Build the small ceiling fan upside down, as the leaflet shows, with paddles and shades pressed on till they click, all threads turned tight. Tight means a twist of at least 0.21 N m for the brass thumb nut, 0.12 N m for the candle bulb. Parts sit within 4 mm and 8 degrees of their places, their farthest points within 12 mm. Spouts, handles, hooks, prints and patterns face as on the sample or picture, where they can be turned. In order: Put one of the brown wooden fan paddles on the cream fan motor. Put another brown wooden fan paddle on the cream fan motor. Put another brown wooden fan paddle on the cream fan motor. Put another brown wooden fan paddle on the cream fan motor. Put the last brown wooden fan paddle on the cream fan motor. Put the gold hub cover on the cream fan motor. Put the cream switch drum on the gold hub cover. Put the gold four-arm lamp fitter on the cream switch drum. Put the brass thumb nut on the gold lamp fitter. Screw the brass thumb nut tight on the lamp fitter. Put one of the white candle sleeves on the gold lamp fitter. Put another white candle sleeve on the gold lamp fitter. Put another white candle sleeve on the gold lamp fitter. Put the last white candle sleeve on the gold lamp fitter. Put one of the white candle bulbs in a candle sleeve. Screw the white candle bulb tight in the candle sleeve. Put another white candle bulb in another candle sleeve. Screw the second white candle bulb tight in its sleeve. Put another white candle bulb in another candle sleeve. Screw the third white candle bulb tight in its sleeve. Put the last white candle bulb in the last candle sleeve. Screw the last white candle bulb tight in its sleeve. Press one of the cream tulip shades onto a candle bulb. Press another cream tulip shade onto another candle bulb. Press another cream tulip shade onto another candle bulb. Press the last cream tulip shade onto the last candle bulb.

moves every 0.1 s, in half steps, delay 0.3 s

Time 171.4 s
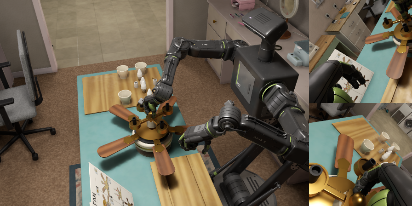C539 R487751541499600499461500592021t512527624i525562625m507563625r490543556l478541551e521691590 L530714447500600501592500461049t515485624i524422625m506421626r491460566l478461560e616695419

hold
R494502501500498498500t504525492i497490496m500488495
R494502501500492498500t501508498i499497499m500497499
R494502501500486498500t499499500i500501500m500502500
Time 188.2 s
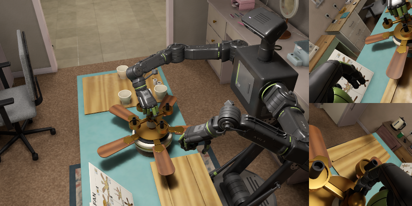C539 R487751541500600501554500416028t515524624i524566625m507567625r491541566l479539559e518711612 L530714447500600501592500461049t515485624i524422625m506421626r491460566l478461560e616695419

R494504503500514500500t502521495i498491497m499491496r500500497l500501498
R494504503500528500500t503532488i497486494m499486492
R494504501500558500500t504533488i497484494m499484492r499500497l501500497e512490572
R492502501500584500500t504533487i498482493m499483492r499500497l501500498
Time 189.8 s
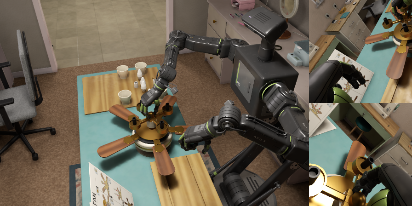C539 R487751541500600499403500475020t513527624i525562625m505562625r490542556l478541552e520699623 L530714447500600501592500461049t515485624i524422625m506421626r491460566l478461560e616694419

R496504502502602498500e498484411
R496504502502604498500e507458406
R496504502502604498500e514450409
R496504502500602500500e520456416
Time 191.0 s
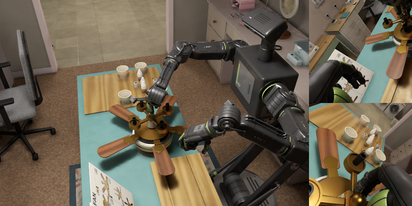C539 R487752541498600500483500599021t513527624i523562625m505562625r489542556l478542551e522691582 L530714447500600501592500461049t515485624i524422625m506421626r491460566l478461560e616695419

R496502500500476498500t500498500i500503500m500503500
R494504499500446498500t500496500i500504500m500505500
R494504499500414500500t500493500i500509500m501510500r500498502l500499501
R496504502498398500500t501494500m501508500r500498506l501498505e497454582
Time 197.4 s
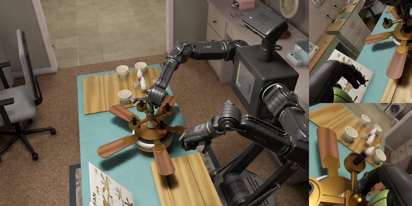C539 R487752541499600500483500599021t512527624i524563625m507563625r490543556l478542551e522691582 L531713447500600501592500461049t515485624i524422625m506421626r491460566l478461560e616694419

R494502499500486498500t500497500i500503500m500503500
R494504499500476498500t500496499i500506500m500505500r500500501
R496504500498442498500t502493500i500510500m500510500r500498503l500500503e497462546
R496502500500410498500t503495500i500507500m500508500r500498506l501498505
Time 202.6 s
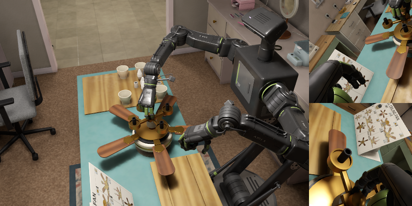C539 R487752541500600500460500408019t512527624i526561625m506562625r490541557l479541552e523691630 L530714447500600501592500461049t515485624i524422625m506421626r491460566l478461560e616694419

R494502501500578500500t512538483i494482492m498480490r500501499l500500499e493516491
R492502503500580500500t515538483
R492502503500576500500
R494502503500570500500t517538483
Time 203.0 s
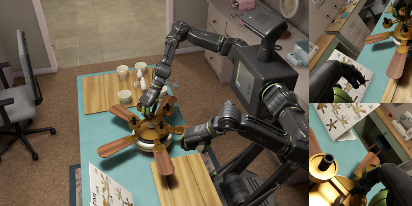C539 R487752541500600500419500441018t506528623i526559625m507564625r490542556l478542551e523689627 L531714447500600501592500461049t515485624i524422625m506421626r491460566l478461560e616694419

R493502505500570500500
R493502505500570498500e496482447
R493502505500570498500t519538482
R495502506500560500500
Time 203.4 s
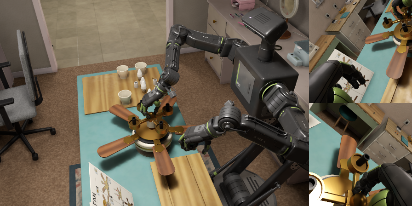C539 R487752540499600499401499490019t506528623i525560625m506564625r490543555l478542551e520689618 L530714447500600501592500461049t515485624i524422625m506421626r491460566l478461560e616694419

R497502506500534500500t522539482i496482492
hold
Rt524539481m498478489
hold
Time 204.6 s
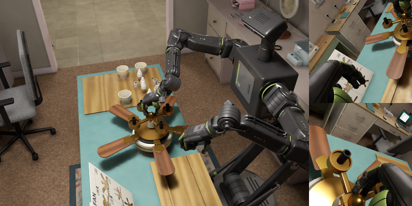C539 R487751541499600499404499529025t505524623i526562625m506567626r490543555l478542551e520688608 L530714447500600501592500461049t515485624i524422625m506421626r491460566l478461560e616694419

R501460583r500499507l501500505e524462587
R503478599r500499505
R502498605r500499504l500500503
R502510607t501501501r500500502l500500502
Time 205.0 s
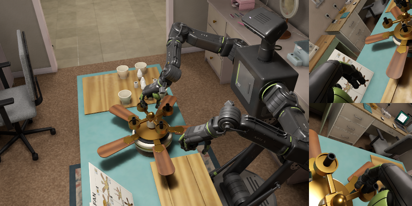C539 R487741549499600499404499529041t513518624i525575626m506574625r490541561l478539555e522683615 L530714447500600501592500461049t515485624i524422625m506421626r491460566l478461560e616694419

R502518605r500500501e545510604
R504524603t501500500e551514598
R504528605e557522597
R502532603e564528594
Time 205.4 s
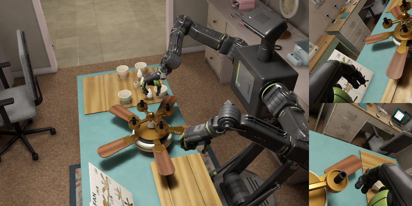C539 R489741572499600499404500529041t514519625i524575626m506574626r490540566l479539559e528683636 L530714447500600501592500461049t515485624i524422625m506421626r491460566l478461560e616694419

R502534603e571532588
R502536603
R503536601
R503538601
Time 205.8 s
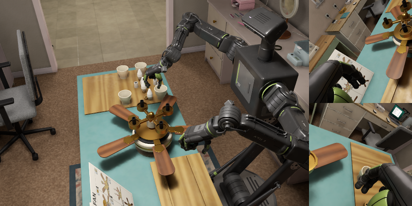C539 R490747598499600499404500529041t515519624i524575626m506574626r490540566l479539559e542690660 L530714447500600501592500461049t515485624i524422625m506421626r491460566l478461560e616694419

R503540601
R503542601
R503542599
R503546597
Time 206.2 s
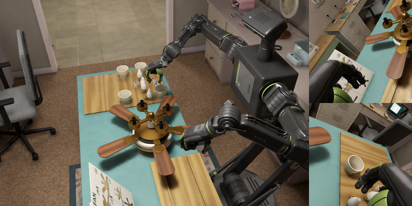C539 R492755620499600499404500529041t515519624i524575626m506574626r490540566l479539559e558699674 L530714447500600501592500461049t515485624i524422625m506421626r491460566l478461560e616694419

R501550595
R502554593
R503562585
R502572571
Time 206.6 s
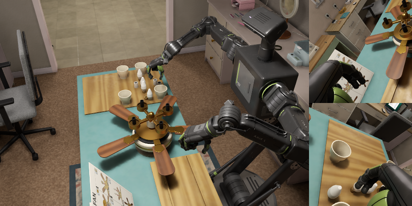C539 R493764641499600499404500529041t515519624i524575626m506574626r490540566l479539559e574705681 L530713447500600501592500461049t515485624i524422625m506421626r491460566l478461560e616694419

R500572552
R499558526
R497540506
R498520498
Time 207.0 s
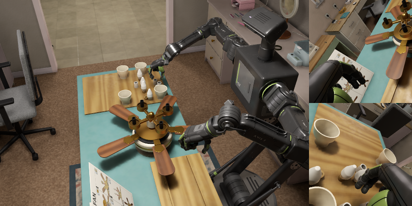C539 R494777656500600499404500529041t515519624i524575626m506574626r490540566l479539559e580708682 L530713447500600501592500461049t515485624i524422625m506421626r491460566l478461560e616694419

hold
R498502500
hold
hold
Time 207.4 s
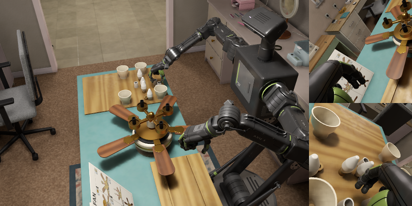C539 R494783658499600499404500529041t515519624i524575626m506574626r490540566l479539559e579708682 L530714447500600501592500461049t515485624i524422625m506421626r491460566l478461560e616694419

hold
hold
R498502498
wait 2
R498518500
R498534500
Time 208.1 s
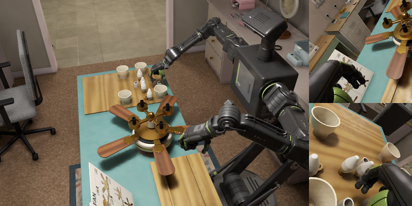C539 R494783658499600499404500529041t515519624i524575626m506574626r490540566l479539559e579708682 L530713447500600501592500461049t515485624i524422625m506421626r491460566l478461560e616694419

R498544500
R498544500
R498536500
R498526500
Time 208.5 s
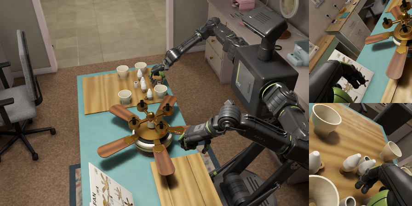C539 R494786658499600499404500529041t515519624i524575626m506574626r490540566l479539559e577708682 L530713447500600501592500461049t515485624i524422625m506421626r491460566l478461560e616694419

R498516498
hold
hold
hold
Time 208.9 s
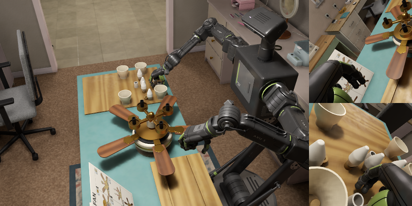C539 R494794658499600499404500529041t515519624i524575626m506574626r490540566l479539559e574708681 L530713447500600501592500461049t515485624i524422625m506421626r491460566l478461560e616694419

Rt500505500i500494500m500495500
hold
Rt500505500i500494500m500494500
Rt500504500i500494500m500494500
Rt500504500i500494500m500495500
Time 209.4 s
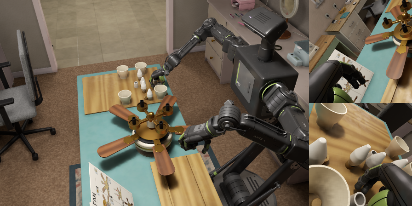C539 R494794657499600499404500529035t515521624i524571626m506572626r490540566l479539559e573708681 L530713447500600501592500461049t515485624i524422625m506421626r491460566l478461560e616694419

Rt500504500i500494500m500494500
Rt500504500i500494500m500494500
Rt500499500m500497500
Rt500508498i499496498m500497498r500500499
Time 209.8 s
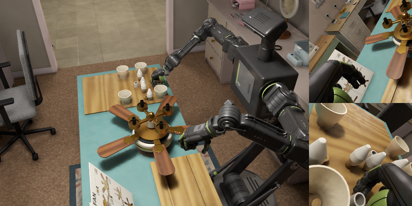C539 R494794657499600499404500529023t515526624i524564626m506565626r490540566l479539559e573708681 L530713447500600501592500461049t515485624i524422625m506421626r491460566l478461560e616694419

Rt501516495i498493497m500494496r500500497l500500497
Rt502522493i498491496m500491495l501500497
Rt502520494i498491497r500500497
R496488500t502516496i498492498m499491497r500500497l501501498
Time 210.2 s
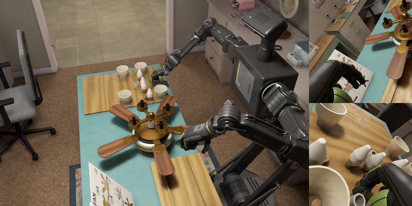C539 R494794657499600499404500529020t515527624i524561625m506562626r490540565l479539559e573708681 L530713447500600501592500461049t515485624i524422625m506421626r491460566l478461560e616694419

R496464500t501513497i499494499m499493498l501501498
R497438494i499493498r500500497l500500498
R498416482l500500498
R499414458500496500500t501515496m500492497r500501497l500500498
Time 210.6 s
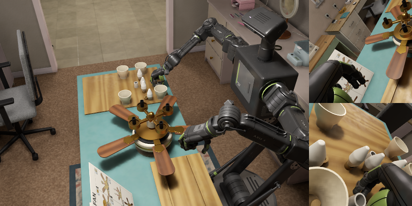C539 R494790657499600499404500529019t515528624i524561626m506563625r490540561l479540555e575708681 L530713447500600501592500461049t515485624i524422625m506421626r491460566l478461560e616694419

R500424432500494498500t501517495i498492497m500492496l500501498
R499440415502492498500t502519494i498491497m500491496r500501498l500501498
R499448405500492500500t502520494
R501454401500492500500t501517495i499492497m500492497r499501498l500501499
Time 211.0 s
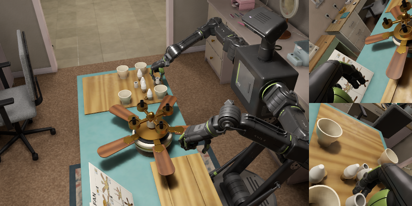C539 R495774651499600499404499528019t515528624i524561625m506562625r490541558l479540553e580707682 L531713447500600501592500461049t515485624i524422625m506421626r491460566l478461560e616694419

R501458400500492498500t501519494m500491496
R501462398500492498500t502520494i498491497r500501499
R501464400500492500500r500501500
R501466398498490500500e445476470
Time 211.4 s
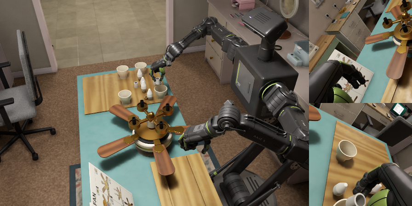C539 R495761628499600500402499521018t515528624i524560625m506562625r490542556l478542551e568705679 L530714447500600501592500461049t515485624i524422625m506421626r491460566l478461560e616694419

R500468397498490500500e440468461
R500468397500492500500t501516495i499492497m500492497
R501470398500492498500t501514496i499493498m500493497r500501499
R502468396500490498500t501516495i499492497m500492496
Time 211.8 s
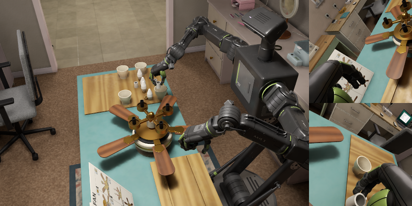C539 R496754608499600499401499515018t515528624i524561625m506562625r490543556l478542551e557701673 L530714447500600501592500461049t515485624i524422625m506421626r491460566l478461560e616694419

R502470396500490500500t501515496i499493498m500493497
R501470398498492500500t500514496i499494498e448464428
R500470397498492500500e453462420
R500470395500490500500e457466417
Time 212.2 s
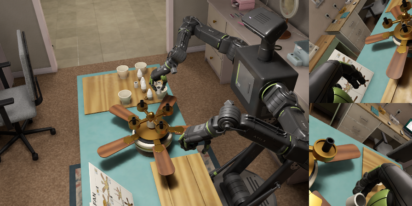C539 R497747586500600500400500508018t515528624i524561625m506562625r490543556l478542551e540695660 L530714447500600501592500461049t515485624i524422625m506421626r491460566l478461560e616694419

R502472396500490500500e463472415
R502472396498490500500e472468412
R500474397498492500500
R500476397500492500500
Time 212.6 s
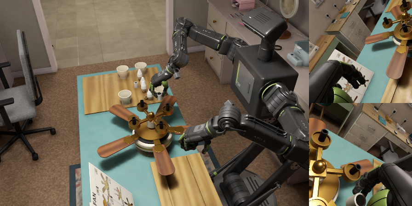C539 R498739560500600500400500501019t515528624i524561625m506563625r490543556l478542551e526687636 L530714447500600501592500461049t515485624i524422625m506421626r491460566l478461560e616694419

R502478396500490500500
R502486396498490500500
R501496400498492500500e500484409
R499512423500494500500t502515496i498493498e502492430
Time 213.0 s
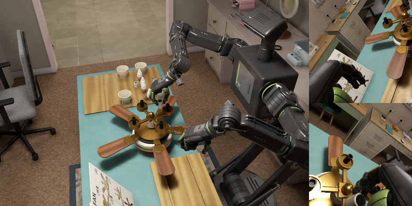C539 R499733540500600500400500495019t515528624i524561625m506563625r490543556l478542551e522683620 L530714447500600501592500461049t515485624i524422625m506421626r491460566l478461560e616694419

R498528462
R497532490t502517495i498492498m499491497
Rt501514497i499493498m500493498
hold
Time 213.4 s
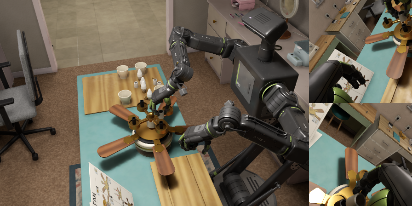C539 R499734520500600500401500490019t515528624i524561625m506563625r490543556l478542551e521683600 L531714447500600501592500461049t515485624i524422625m506421626r491460566l478461560e616694419

R496502502t501514496m500493497
hold
R500504500499500506500
R504510498498500514500
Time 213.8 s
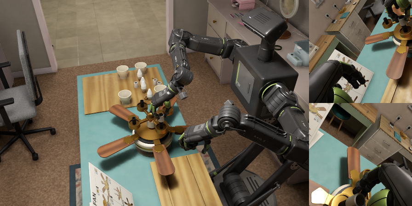C539 R499736521500600500401500490019t515528624i524561626m507563626r490543556l478542551e521684600 L530714447500600501592500461049t515485624i524422625m506421626r491460566l478461560e616694419

R506512499498500520500
R506512501497500524500
R504508502498500518500
R502510502
